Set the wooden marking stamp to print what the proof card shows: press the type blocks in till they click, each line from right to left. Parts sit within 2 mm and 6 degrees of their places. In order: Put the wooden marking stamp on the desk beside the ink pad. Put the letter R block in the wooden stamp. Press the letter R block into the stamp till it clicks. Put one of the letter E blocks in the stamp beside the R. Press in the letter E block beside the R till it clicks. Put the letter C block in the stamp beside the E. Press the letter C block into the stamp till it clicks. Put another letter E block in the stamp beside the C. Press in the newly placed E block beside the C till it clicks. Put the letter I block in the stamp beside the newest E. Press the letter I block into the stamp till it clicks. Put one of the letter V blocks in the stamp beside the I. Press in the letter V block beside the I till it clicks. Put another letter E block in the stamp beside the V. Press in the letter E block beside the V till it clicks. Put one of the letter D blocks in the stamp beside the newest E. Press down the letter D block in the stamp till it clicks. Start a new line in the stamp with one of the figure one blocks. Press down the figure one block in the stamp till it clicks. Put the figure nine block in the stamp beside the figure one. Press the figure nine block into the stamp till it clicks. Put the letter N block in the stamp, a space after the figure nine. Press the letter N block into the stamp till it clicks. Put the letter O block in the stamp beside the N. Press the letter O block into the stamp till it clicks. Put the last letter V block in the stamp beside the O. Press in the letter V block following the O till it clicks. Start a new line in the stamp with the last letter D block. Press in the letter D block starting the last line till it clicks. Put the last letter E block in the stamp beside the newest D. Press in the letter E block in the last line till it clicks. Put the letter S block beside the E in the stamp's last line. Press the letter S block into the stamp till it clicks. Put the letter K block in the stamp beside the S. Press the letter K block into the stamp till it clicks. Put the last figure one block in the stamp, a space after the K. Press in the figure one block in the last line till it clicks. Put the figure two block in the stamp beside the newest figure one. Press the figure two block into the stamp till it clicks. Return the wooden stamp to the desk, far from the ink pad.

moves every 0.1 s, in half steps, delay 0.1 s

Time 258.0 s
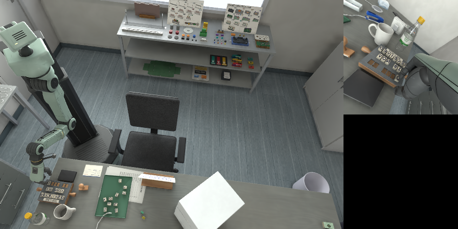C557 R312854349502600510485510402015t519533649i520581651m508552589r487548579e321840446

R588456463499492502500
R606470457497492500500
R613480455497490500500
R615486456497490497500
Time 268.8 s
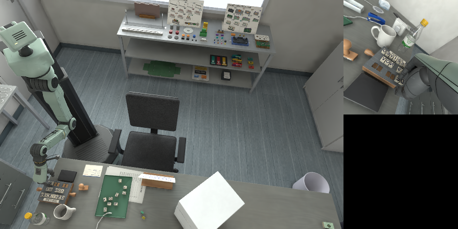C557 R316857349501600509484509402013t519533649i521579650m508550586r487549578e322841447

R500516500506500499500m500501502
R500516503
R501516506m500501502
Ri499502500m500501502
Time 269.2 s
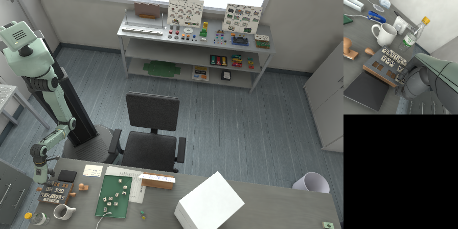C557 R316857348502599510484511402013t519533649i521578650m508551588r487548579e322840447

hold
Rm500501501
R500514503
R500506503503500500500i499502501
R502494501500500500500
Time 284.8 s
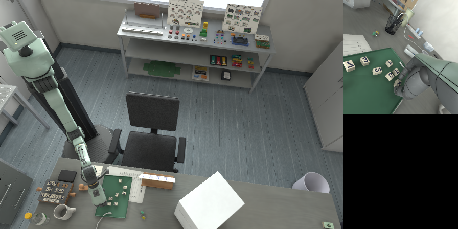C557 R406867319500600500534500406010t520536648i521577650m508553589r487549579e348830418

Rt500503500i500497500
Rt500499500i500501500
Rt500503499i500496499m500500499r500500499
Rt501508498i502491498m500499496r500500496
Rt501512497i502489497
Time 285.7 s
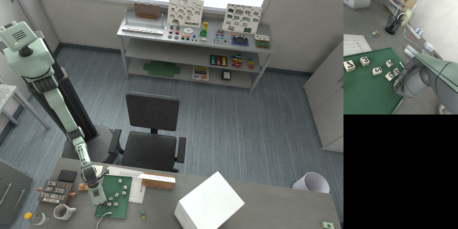C557 R406867320500600500534500406006t520538648i521574650m508552583r487549574e348830418

R500480500m500500496r500501497
R493456502501502498500
R481428505501504498500m500500497r500501497
R457414512500508500500
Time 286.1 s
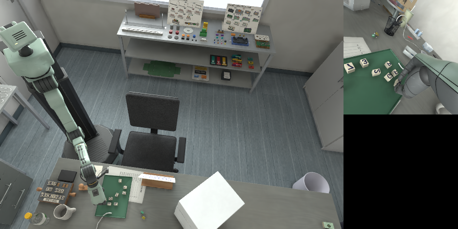C557 R405861320500600500533500406006t520538648i521574650m509552579r487550570e348829417

R431414519502512501500m500501498r500501498
R410426525502516501500
R396442527502520501500
R387458530502520501500
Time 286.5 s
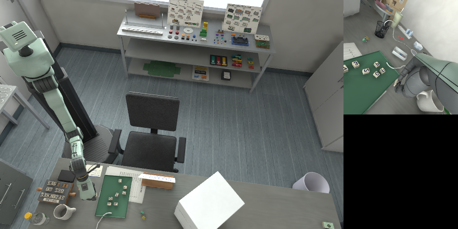C557 R389843324501600499524499403006t520538648i521574650m509553577r487551568e342831419

R383470531502520501500
R380486534502522501500
R380498534503524503500
R380508534503522503500
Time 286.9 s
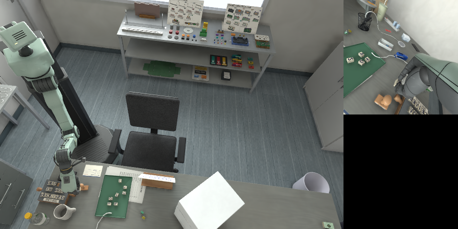C557 R364838331501600499508499400006t520538648i521574650m509553577r487551568e333835425

R381518533500522503500
R384532533500522503500
R391546530502520501500
R409556524502516501500
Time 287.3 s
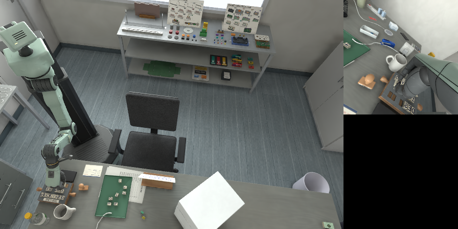C557 R339843338501600500492500400006t520538648i521574650m509553577r487551568e325839437

R434558519500512503500
R460552511500508503500
R482538506
R493522502
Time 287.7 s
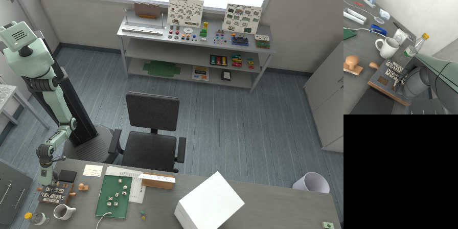C557 R326854342501600500484500401006t519538648i521574650m509553577r487551568e323840447

R497510500
hold
R502500501500502500500
hold
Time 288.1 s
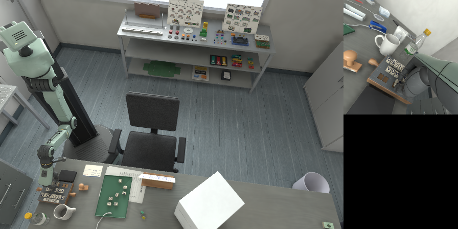C557 R326856342500600500484500401006t519538648i521574650m509553577r487551568e323841448

hold
hold
R500506497500498500500
R500510497
R500514497
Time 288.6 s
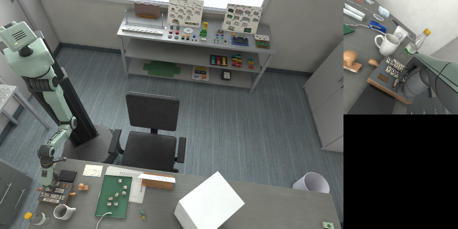C557 R326857342500600500484500401006t519538648i521574650m509553577r487551568e323841448

R498516499
R500514500
R500508500
R500508500
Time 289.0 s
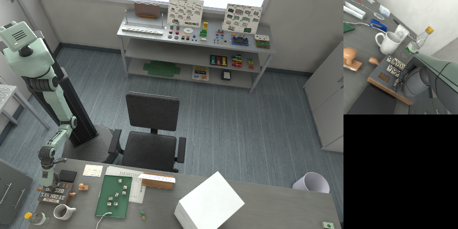C557 R326859341500600500484500401006t519538648i521574650m509553577r487551568e323841449

hold
R500506500
hold
hold
R500500500
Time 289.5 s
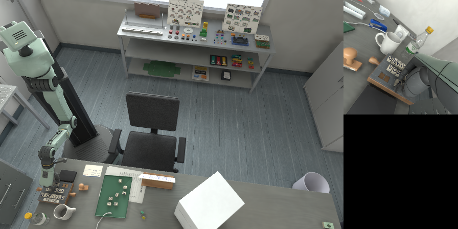C557 R326859341500600500484500401007t519537648i521573649m509553577r487551568e323841449

R500494500
R500494500
hold
R499502502t502513496i501491497m500501499r499501499
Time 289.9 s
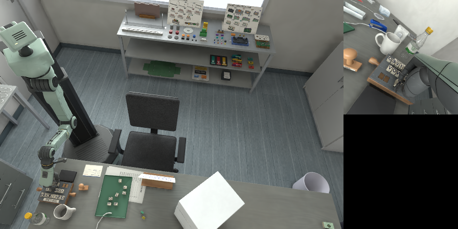C557 R326859341500600500484500401007t519538648i521574650m509553577r487551568e323841448

R499506502
R500508500
R500506500
R500506500t502512497
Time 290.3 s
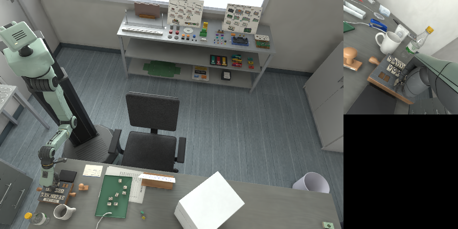C557 R325860342500600500484500401007t520538648i521574649m509554576r486552567e323841449

hold
hold
hold
R500500500t501506499i501495499
Rt499500500i500499500
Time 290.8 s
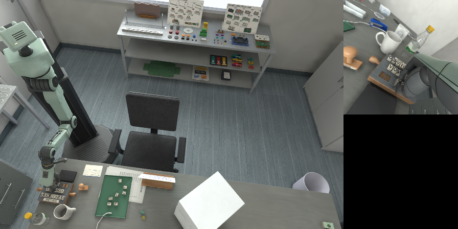C557 R325860342500600500484500401007t520538648i521574649m509554576r486552567e323841449

R502500501t500499500i500501500
R500498503
R500498503t501499500i500501500
R500496503t500499500i500501500
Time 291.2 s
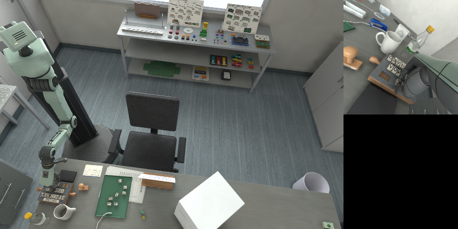C557 R325860342500600500484500401009t520536649i521576650m509554576r486552567e323841450

R502490501t500498500i500502500
R500482500
R500480503503500500500m500500501r500500501
R501482506508500499500t500499500m500499506r500498505
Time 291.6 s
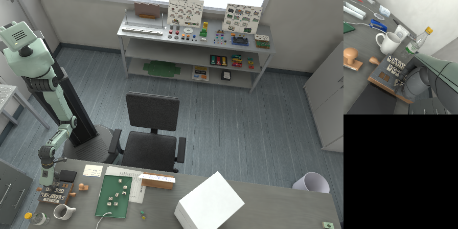C557 R326857342500600500484500401012t520535649i521578650m509554576r486552567e323841448

R502490514514500498500t500499500i500501500m500499507r500499506
R502498520514500498500m499500506r501499506
R503504518508500499500t500499500i499501500m499501505r501499506
R504508514506500499500m499501504r500499505
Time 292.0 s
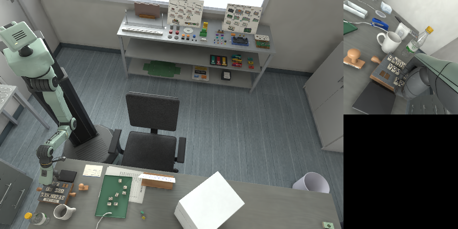C557 R326856346501600509484509402013t520534649i521579650m508553583r486550574e323840445

R501512508m500500503r500498505
R500516503503500500500m500500503
R500516503
R499518504504500501500m500500502
